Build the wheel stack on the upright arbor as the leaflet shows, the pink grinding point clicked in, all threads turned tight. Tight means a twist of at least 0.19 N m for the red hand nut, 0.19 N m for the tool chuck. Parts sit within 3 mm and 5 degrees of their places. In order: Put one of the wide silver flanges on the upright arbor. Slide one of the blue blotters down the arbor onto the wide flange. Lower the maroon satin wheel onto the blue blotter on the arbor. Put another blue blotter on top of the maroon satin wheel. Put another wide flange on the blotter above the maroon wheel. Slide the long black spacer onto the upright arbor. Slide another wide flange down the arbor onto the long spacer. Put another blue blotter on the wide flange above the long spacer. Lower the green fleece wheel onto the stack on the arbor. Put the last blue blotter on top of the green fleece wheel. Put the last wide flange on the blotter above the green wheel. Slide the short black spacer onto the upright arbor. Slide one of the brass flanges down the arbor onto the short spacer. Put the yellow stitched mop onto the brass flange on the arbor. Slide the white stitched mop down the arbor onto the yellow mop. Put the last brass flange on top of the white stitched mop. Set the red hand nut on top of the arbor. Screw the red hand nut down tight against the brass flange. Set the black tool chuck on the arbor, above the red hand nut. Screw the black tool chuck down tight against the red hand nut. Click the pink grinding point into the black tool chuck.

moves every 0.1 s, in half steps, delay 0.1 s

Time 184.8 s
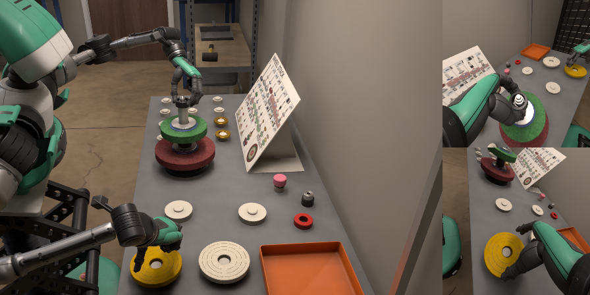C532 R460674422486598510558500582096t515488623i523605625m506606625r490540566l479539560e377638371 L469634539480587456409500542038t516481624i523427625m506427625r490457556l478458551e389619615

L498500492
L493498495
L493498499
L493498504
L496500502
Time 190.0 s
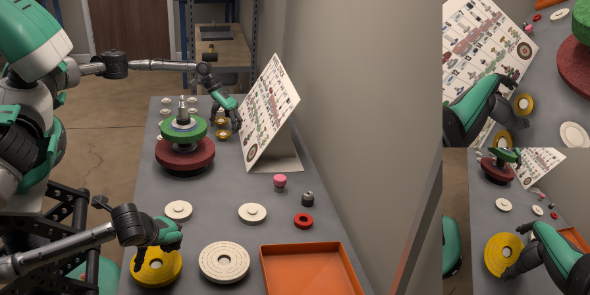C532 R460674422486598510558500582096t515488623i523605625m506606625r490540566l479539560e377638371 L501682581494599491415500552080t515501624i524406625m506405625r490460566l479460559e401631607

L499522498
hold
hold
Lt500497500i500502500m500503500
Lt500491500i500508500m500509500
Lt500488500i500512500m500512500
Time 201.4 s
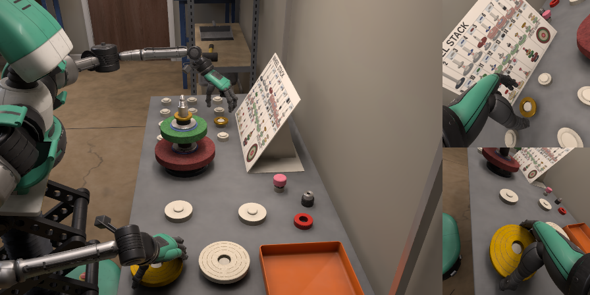C532 R459689424486598511558499582096t516477617i521617618m504614621r487610620l472604602e376634370 L498672605503600500410502543079t515500624i524406626m506406626r490459566l479461560e392626614

Rt498504501i499490504
Rt498505501i499489504m500496501
Rm500495501r501497501
Rt498505502i499488505
R500498500
R500486500t497506502i499487505m501494501r500496501
R499468503t498508503
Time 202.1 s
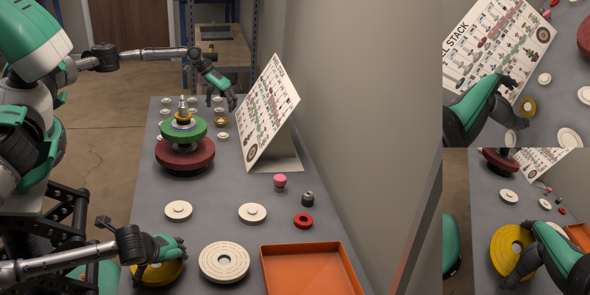C532 R459688424486598510558500582096t515479618i522616618m504613621r487609621l472604602e376634370 L498672605503600500410502543079t515500624i524406626m506406626r490459566l479461560e392626614

R500448518
R501434538t498510503i499486505m501493501
R505432563
R506434582500502500500t497512504i499484506m501492502r501496501e548482498
R508440595500504500500e557478498
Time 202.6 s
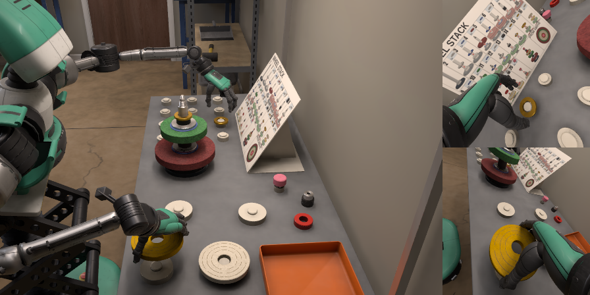C532 R460675433486598510558500582096t516480618i522616618m504613621r487609620l472605602e379632369 L498671605503600500410502543079t515500624i524406626m506406626r490459566l479461560e392626614

R507442597t497513504i499483506m501491502r501495502
R506442600500502500500
R506442600500502500500t497515505i498482506
R506444600502504499500t497516505i498481506m501490502
R507444597
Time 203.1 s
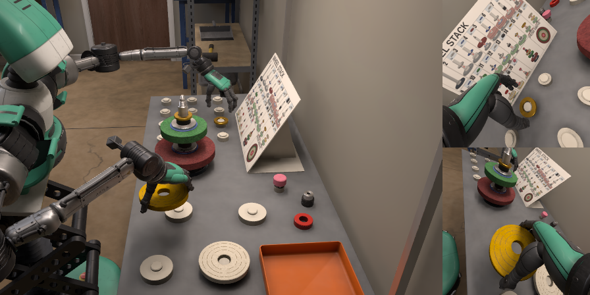C532 R462660459486599510560501580096t515478618i522616618m504613621r487609621l472605602e398622370 L498672605503600500410502543079t515500624i524406626m506406626r490459566l479461560e392626614

R507444597t497518505r501496501
R508442599500504500500e580428547
R506442600e576424556
R506442598502504499500t497517505r501495501e565428561
R506444598
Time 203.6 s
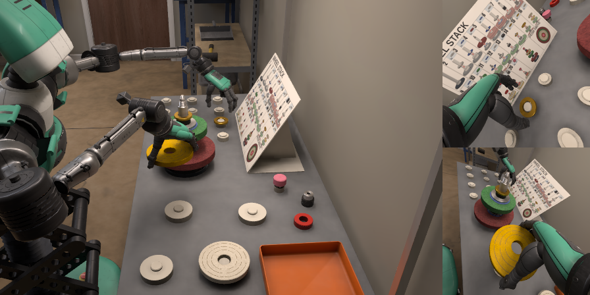C532 R464644488486598510562501578096t515478618i522616618m504613621r487609621l472605602e423601385 L498672605503600500410502543079t515500624i524406626m506406626r490459566l479461560e392626614

R507444597502502499500i498481506r501494502 L500500500
R506442600502502499500
R506442598502504499500e540442587
R506442598t497516504e532444589
R506442598e527452592
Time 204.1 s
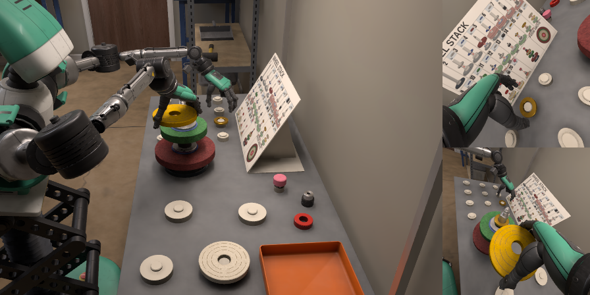C532 R466629514486598511564501577096t515478618i522616619m504613621r487609621l472605602e435585407 L498672605503600500410502543079t515500624i524406626m506406626r490459566l479461560e392626613

R506446600502502499500e524462595
R507452597502504499500e517466595
R505474589
R504502574t496514504m501489502
R504526543
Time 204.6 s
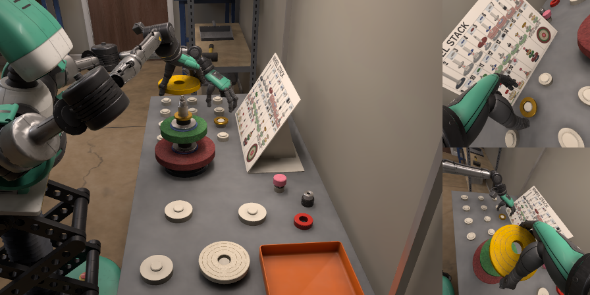C532 R467621538486598511565500576096t515479618i522616618m504613621r487609621l472605602e440578430 L498672605503600500410503543079t515500624i524406626m506406626r490459566l479461560e392626613

R503536514502502499500
R502534499
R501524497
R501512497
R499504498
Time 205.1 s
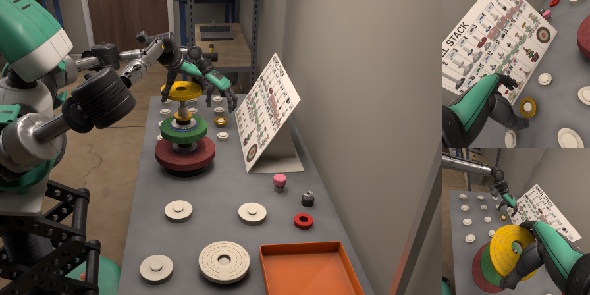C532 R467628540487598512566500575096t515479618i522616618m504613621r487609621l472605602e442580431 L498672605503600500410502543079t515500624i524406626m506406626r490459566l479461560e392626613

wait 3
R500498500
hold
Rt497514504i498480506r501493502
hold
hold
R501514497e498498501
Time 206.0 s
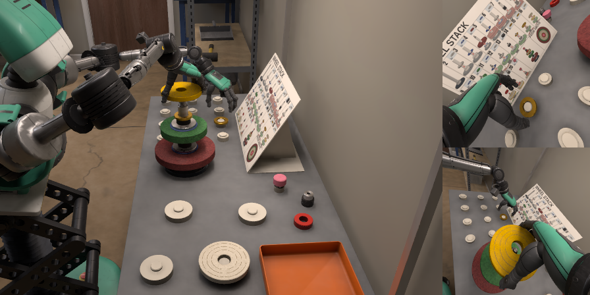C532 R467628540487598512566500575096t515479618i522615619m504612621r487608621l472605602e442581431 L498672605503600500410502543079t515500624i524406626m506406626r490459566l479461560e392626613

R503532496
R503540496
R502536499
R502526499
R500516500
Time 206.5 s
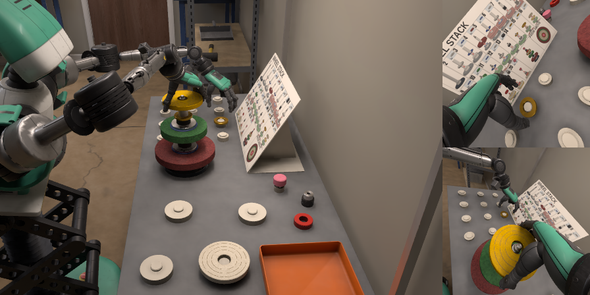C532 R468636540487598512566500575096t515479618i522615619m504612621r487608621l472605602e443582431 L498672605503600500410502543079t515500624i524406626m506406626r490459566l479461560e392626614

R501510502
R502506504
R502504499
R501502493
R496502493
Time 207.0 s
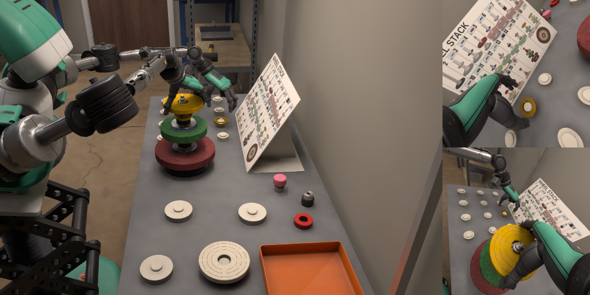C532 R468638539487598512566500575096t516478618i522615619m504612622r487608621l472605602e443583431 L498672605503600500410503543079t515500624i524406626m506406626r490459566l479461560e392626613

R494502496
R494502501
R496500505
R501498506m501488502r502492502
R505498504
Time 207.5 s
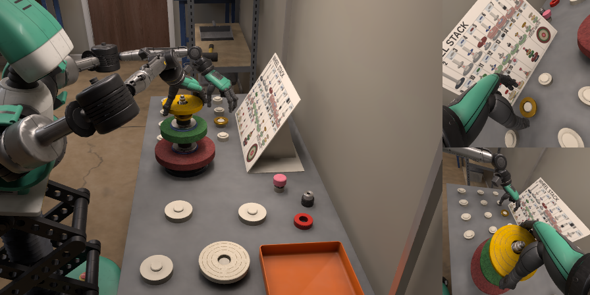C532 R468639540487598512566500575096t516479618i521615619m504612622r487608621l472605602e443583431 L498672605503600500410502543079t515500624i524406626m506406626r490459566l479461560e392626614

R503500501499500498500
R499502498e496492500
R499506498
R499508498
R500516500
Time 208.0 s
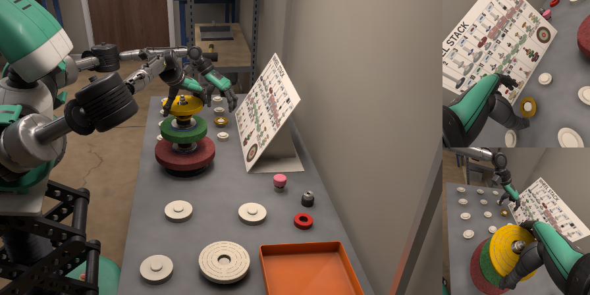C532 R468640539487599511566500575096t516478618i521615619m504612622r488608621l472605602e443583431 L498672605503600500410502543079t515500624i524406626m506406626r490459566l479461560e392626613

R498520501
R498522501
R498520501t500512504i499486505m501492502r501495502
R498516501t497504502i499495502m500497501r500498501l500501500
Rt500499500i500501500m500501500r500501500
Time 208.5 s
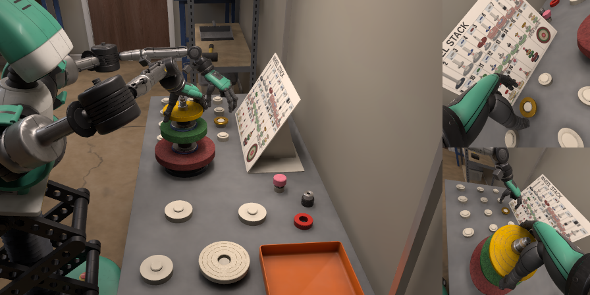C532 R468645539487599512566500575096t517478618i522615618m504612622r487608621l472605602e444584432 L498672605503600500410502543079t515500624i524406626m506406626r490459566l479461560e392626613

Rt500499499i500501499m500501499r500501499l500501499
R500498500t499499499i500501499m500501498r501501499l500502498
R500496500t500499499i500501499m500502498r501502498l500503498
Rt502495497i500505496m500507495r501507495l500507495
Rt501490492i500511491m500514490r500516488l499513489
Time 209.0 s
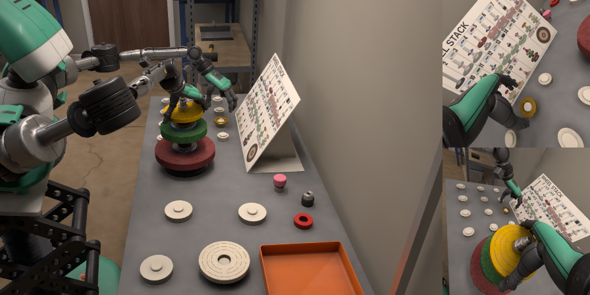C532 R468645540487598512566500575096t516474616i522619616m504616620r488611619l472608599e444584432 L498672605503600500410502543079t515500624i524406626m506406626r490459566l479461560e392626613

Rt499489487i500511490m500511491r500518486l498515485
Rt497493491i500507494m500509492l498511489
Rt498498497r500506495l498506493
R499498498m500502498
R503484492
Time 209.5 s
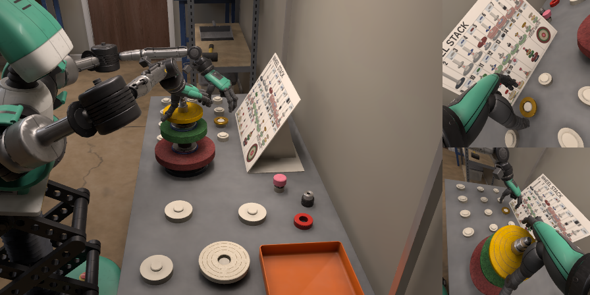C532 R468645540487599512566500575096t515464606i522630607m504630608r488630605l469625584e444584432 L498672605503600500410502543079t515500624i524406626m506406626r490459566l479461560e392626613

R510468479i499500500
R519468450500496500500e491502453
R525482422501492502500e489514431
R531502403501490502500e488530416 L499498498502500499500
R531518399500488500500e488544416
